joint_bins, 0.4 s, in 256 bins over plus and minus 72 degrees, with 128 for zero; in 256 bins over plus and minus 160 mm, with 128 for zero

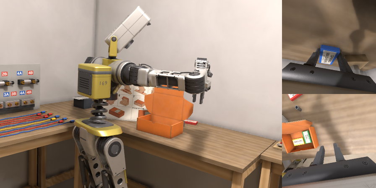R joints 90 80 -75 117 97 -91 23, 389 -329 240, 17 13 -98, 26 -96 -8, 30. L joints 58 64 -74 33 -78 45 -23, 479 689 22, 42 17 -89, -27 96 6, 56. Torso joints 466. Base. Camera -927 -1347 538, 65 74 -17, 75 -65 7

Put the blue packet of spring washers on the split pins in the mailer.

128 128 128 128 128 128 128 69 134 144 125 155 117 133 146 120 128 128 128 128
